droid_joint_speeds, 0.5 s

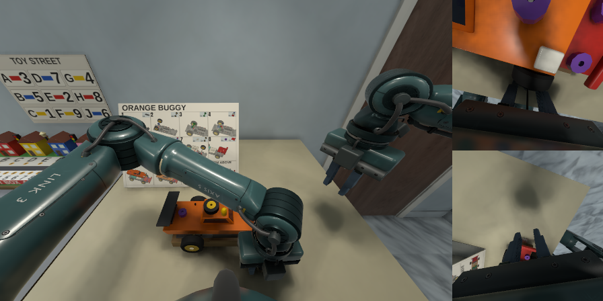R joints 109 65 -90 122 -74 100 118, 362 -258 163, 1 0 -100, -86 -52 -1, 25. L joints 94 -3 -100 113 -90 79 119, 248 -80 15, 0 0 -100, 6 -100 0, 35. Torso joints 266. Base. Head 0 35. Camera 117 0 431, 82 0 -57, 0 -100 0

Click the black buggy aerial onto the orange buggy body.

[0.00, 0.00, 0.00, 0.00, 0.00, 0.00, 0.00, 0.77, 0.00, 0.00, 0.00, 0.00, 0.00, 0.00, 0.00, 0.94, 0.000, 0.000, 0.000, 0.000, 0.00, 0.00]
